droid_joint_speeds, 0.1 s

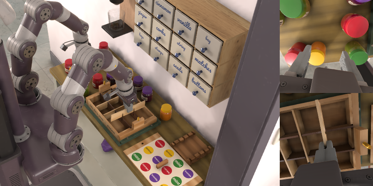R joints -15 10 21 112 -5 29 20, 414 -102 88, 15 -1 -99, 0 -100 1, 4. L joints 12 9 19 111 0 41 -32, 387 261 109, 0 0 -100, -35 -94 0, 65. Torso joints 547. Base. Camera -298 -1073 1357, 45 56 -70, 81 -59 4

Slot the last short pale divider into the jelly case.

[0.04, 0.08, 0.04, -0.03, -0.01, -0.10, -0.02, 1.00, 0.00, 0.00, 0.00, 0.00, 0.00, 0.00, 0.00, 0.31, 0.000, 0.000, 0.000, 0.00]
